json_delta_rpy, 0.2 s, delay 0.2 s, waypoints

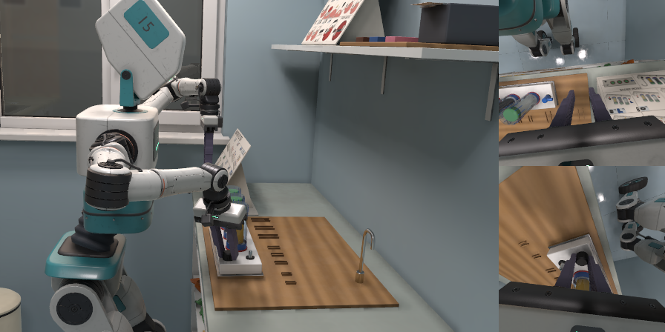R 355 -243 72, 20 38 -90, -88 47 0, 28. L 309 241 219, 0 0 -100, -8 100 0, 35. Base. Camera 251 -1618 619, 11 97 -22, 99 -10 5

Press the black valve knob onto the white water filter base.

{"right": {"position": {"x": 0.0, "y": 0.0, "z": 2.0}, "rotation": {"roll": -0.3, "pitch": 0.3, "yaw": 0.0}, "grip": 0.33}, "left": {"position": {"x": 0.7, "y": -0.1, "z": 0.8}}, "base": {"forward": -0.8, "left": -0.2, "turn_left": 0.0}}
